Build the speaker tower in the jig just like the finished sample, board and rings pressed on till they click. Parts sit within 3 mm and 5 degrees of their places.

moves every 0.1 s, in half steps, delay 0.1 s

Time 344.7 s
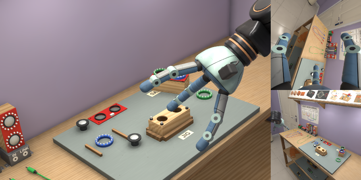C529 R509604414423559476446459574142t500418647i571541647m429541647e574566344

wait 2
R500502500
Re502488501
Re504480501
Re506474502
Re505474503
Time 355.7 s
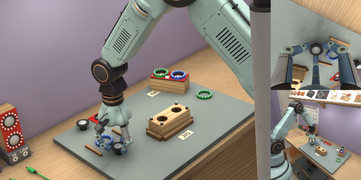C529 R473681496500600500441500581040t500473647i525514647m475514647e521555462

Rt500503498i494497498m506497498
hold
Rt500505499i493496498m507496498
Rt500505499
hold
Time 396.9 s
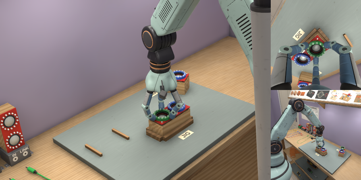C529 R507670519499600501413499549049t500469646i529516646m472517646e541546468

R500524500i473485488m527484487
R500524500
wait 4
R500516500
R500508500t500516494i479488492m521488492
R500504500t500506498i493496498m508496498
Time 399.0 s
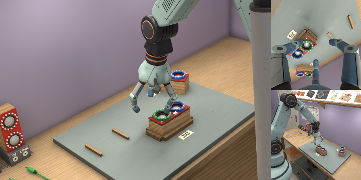C529 R498656512484598514414479547083t500450647i543524647m457525647e547537453

R446454451521500526500
R456462458515500520500
R465472469510500514500
R480484484504500508500
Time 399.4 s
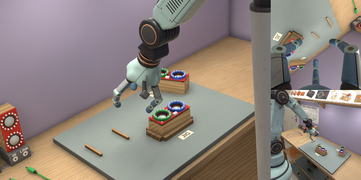C529 R487647502468590529420458542084t500450647i543525647m457525647e554531441

hold
hold
hold
hold
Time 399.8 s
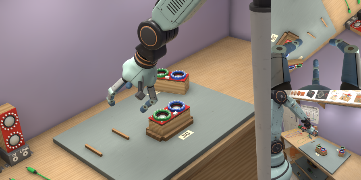C529 R484645500465588531422454541084t500450647i543525647m457525647e555531439

hold
hold
hold
hold
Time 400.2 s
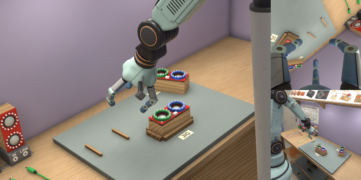C529 R484645500465588531422454542084t500450647i543525647m457525647e555531439

hold
hold
hold
hold
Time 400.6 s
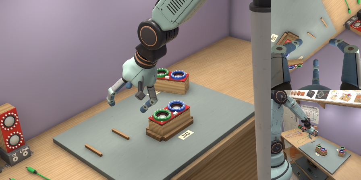C529 R484645500465588531422454542084t500450647i543525647m457525647e555531439

done
